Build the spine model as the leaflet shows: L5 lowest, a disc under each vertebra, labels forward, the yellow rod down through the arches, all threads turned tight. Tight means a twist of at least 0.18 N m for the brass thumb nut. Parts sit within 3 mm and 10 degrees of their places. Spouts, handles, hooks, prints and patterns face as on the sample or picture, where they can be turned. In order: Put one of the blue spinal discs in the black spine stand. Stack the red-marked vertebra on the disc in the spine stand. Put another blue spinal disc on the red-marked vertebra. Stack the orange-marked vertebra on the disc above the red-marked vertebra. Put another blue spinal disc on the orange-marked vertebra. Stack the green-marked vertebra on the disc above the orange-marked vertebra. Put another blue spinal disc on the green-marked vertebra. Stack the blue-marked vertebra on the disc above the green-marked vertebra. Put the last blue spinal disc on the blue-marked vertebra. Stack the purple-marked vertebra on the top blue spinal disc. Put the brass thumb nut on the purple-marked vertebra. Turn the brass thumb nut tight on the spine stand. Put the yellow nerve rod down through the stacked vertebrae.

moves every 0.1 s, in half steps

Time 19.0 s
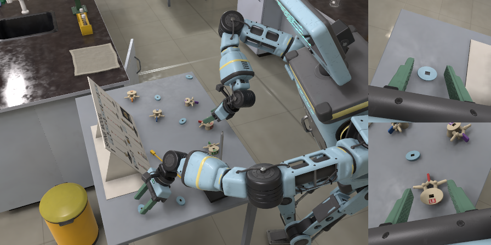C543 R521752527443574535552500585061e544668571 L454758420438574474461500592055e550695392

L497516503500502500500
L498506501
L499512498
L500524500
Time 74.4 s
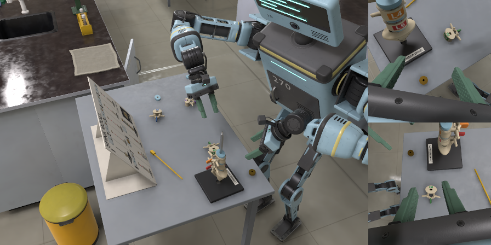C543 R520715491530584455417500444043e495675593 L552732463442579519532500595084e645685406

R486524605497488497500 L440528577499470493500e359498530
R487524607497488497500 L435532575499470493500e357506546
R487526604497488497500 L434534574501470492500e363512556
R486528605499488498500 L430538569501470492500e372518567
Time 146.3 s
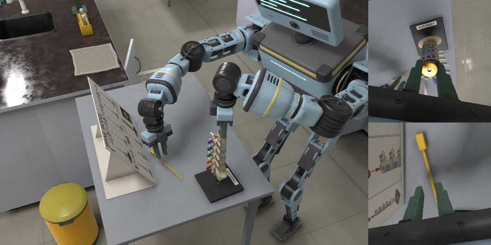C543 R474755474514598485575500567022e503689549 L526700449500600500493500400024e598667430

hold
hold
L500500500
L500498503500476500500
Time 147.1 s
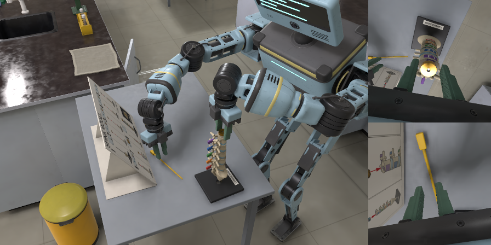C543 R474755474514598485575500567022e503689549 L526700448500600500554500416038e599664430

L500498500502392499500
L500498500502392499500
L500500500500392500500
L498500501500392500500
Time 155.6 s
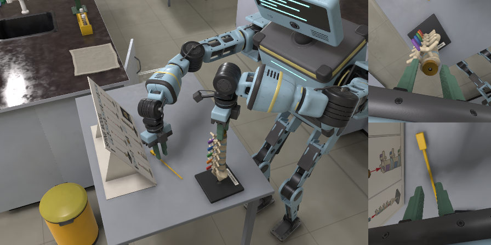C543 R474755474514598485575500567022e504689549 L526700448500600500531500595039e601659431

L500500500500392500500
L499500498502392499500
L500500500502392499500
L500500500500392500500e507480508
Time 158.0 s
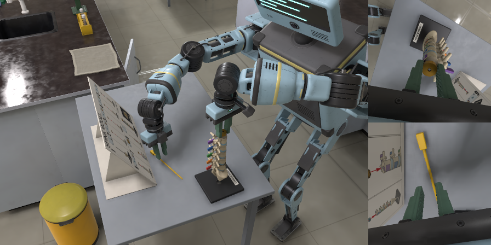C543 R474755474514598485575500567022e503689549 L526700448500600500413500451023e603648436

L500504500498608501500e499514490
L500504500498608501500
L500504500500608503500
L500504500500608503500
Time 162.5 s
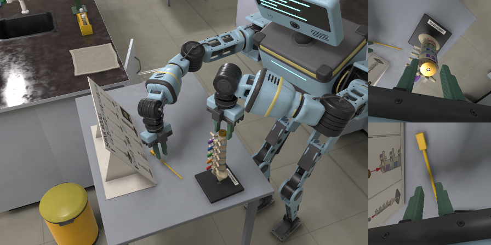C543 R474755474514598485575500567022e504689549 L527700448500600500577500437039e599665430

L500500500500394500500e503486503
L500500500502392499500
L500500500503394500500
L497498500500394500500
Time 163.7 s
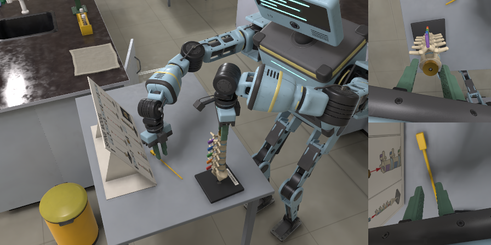C543 R474755474514598485575500567022e504689549 L526700448500600500484500599039e601657432

L500500500500394500500
L500498500500394500500
L500500500502394499500
L500500500503400500500
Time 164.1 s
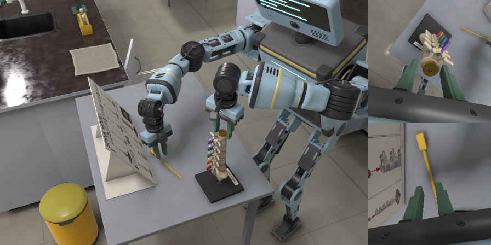C543 R474755474514598485575500567022e504689549 L526700448500600500418500557039e602654433

L500500500500438500500
L500500500500478500500
hold
L500500500500502500461
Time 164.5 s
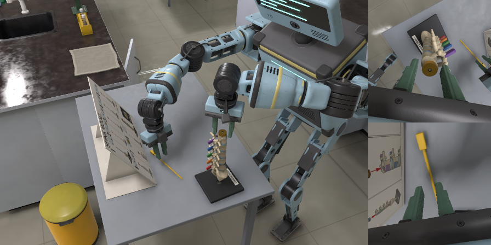C543 R474755474514598485575500567022e504689549 L526700448500600500405499531039e602653433

hold
L500500500500500500500
hold
L500500500500506500500
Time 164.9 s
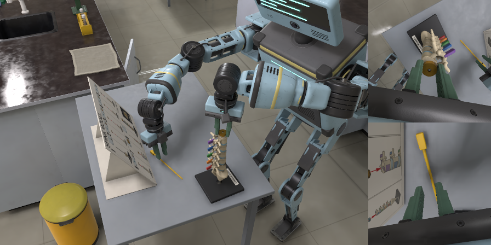C543 R474755474514598485575500567022e504689549 L526700448500600500405499532024e602653433

L500500500500536500500
L500502500500566500500e497504500
L502502499498580501500
L502504499498584501500
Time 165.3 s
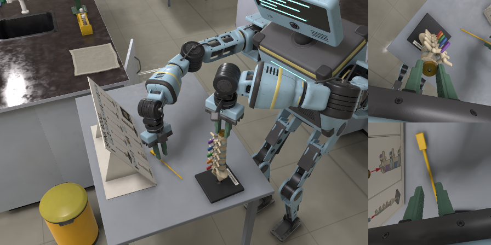C543 R474755474514598485575500567022e503689549 L526700448500600500426499567024e602654433

L502504499498584501500
L502504499498578501500
L502504499498548501500
L502504499498518501500
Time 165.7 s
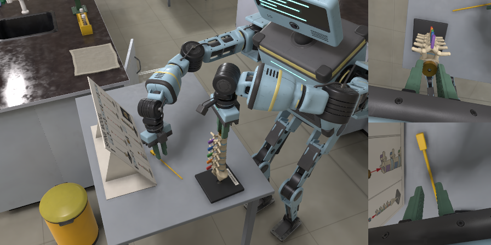C543 R474755474514598485575500567022e503689549 L526700448500600501469499595024e601657432

hold
hold
L503504497498542501500
L503504497498584501500
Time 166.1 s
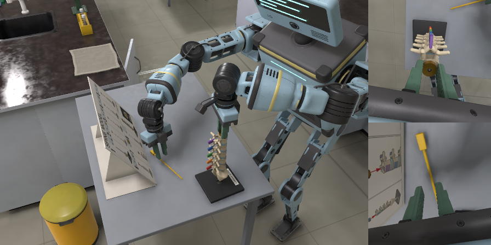C543 R474755474514598485575500567022e503689549 L526700448500600501482499598024e601657432

L500504497498598501500
L499506498498594501500
L499506498498562501500
hold
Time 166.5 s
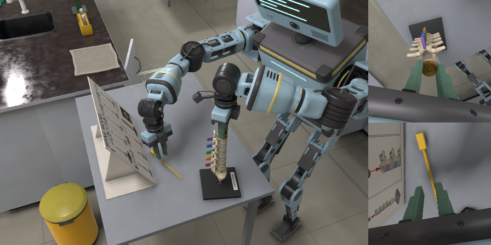C543 R474755474514598485575500567022e503689549 L526700448501600501542499591024e600660431

hold
hold
R506518500
R510536502
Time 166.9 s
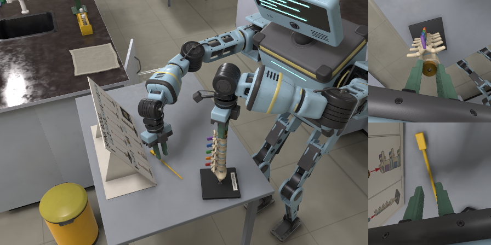C543 R474756474514598485574500567022e503690550 L526700448501600501543499590024e600660431

R507538502
R501530502
R500524500
R500518500
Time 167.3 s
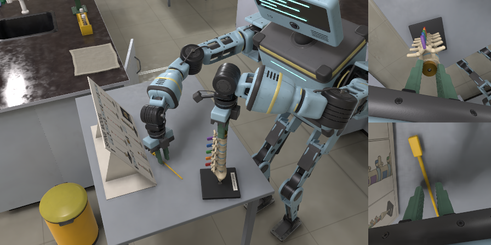C543 R475763475514598485575500567022e503693550 L526700448501600501543499590024e600660431

R499508498
hold
hold
R500500500500500500485 L499506498498502501511
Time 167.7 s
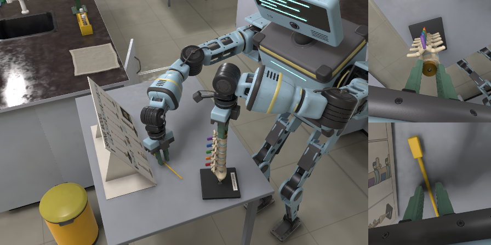C543 R475764474514598485575500567022e503694550 L526700448501600501543499590024e600660431

hold
hold
L500500500
R500500500500500500497 L500496500
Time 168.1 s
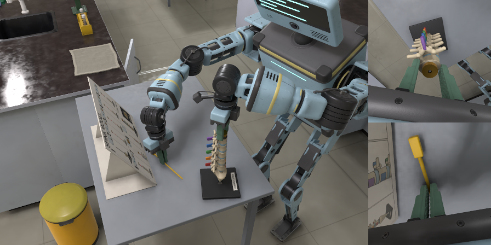C543 R475764474514598485575500567004e503694550 L526701448500600500544500590035e600660431

R504494502 L500480500e505484506
R510490502502504499500 L502462499
R514488504500508500503 L508448493
R521494506500510500500 L515448481
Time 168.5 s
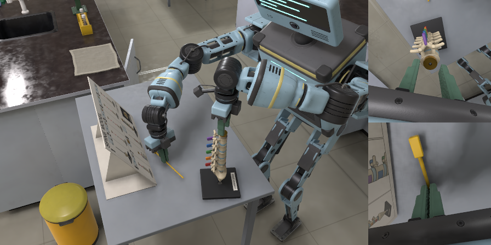C543 R477763475513598485576500564003e502692552 L527694447500600500544500590035e601656433

R526498509500512500500 L533466455
R530500511500512500500 L550488432
R529500509500514500500 L558504423
R529504509499514498500 L558512423
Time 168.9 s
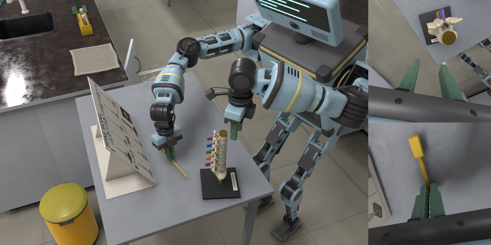C543 R483762477511598483582500557004e499689558 L536689435500600500544500590035e610656425

R522508507499510498500 L551516431
R512508505502506499500 L545516439500500500500
R507508502 L539512450
Re502494499 L531510460e535504483
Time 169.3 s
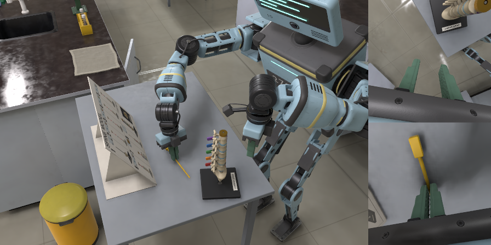C543 R486764478511598483585500552004e499688560 L547693421500600500544500590035e621659418

R503504500 L517506477
hold
R498502501
hold
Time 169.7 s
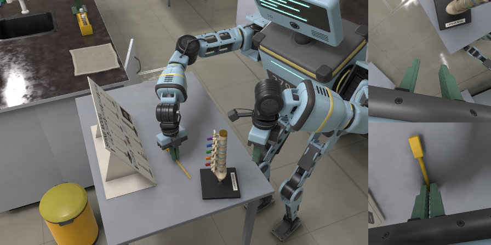C543 R487764478511598483585499552004e499688559 L549693418500600500544500590035e624659417

R500502500500502500524
hold
hold
hold
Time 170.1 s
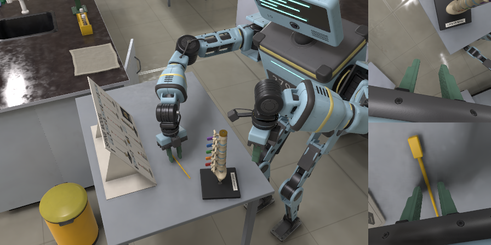C543 R487765478511598483586499552028e499688560 L549693418500600500544500590035e624659417

R498496501497498500500
R494484511492498497500
R487472522486500491500
R479470534478500487500
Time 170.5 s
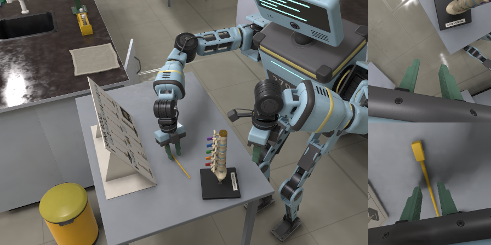C543 R485761481514596478585500552028e497687565 L549693418500600500544500590035e624659417

R474474544473500484500
R473478548470500481500
R473478545470500481500
R475480541471498482500
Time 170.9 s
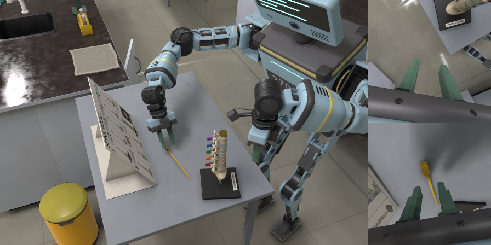C543 R479756490526587458585500552028e493691584 L549693418500600500544500590035e624659417

R476480537476498484500
R486488523486500491500
hold
hold
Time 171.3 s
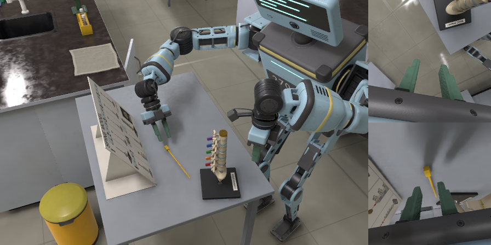C543 R476753495533579448585500553028e493695592 L549693418500600500544500590035e624659417

hold
R502524499
R503544497500502500500
R503546497
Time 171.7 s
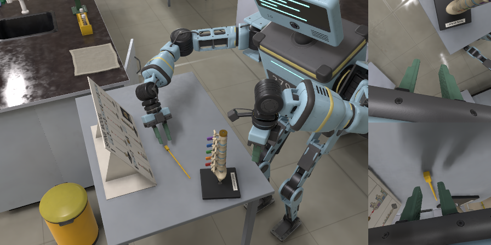C543 R477758495532579448585499552028e494697591 L549693418500600500544500590035e624659417

R499532498
R500524500
R500516500
R500510500
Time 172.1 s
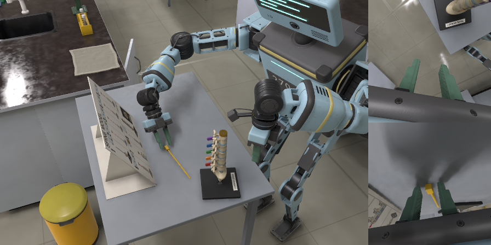C543 R477764495532579448585500552028e494700590 L549693418500600500544500590035e624659417

hold
hold
R498500501500500500472
hold
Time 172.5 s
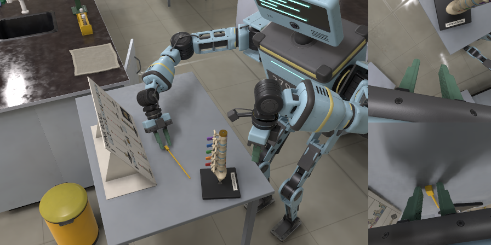C543 R477764495532579448585499552018e494700590 L549693418500600500544500590035e624659417

hold
hold
hold
hold
R500490500
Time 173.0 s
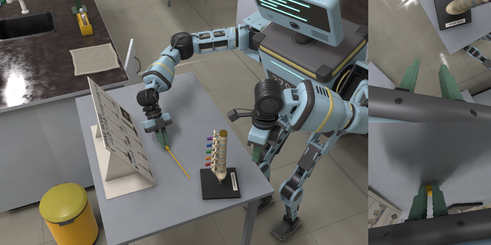C543 R477764495532579448585499552010e494700590 L549693418500600500544500590035e624659417

R500472500
R502458499501496502500
R503452500505488503500
R504450499511480506500
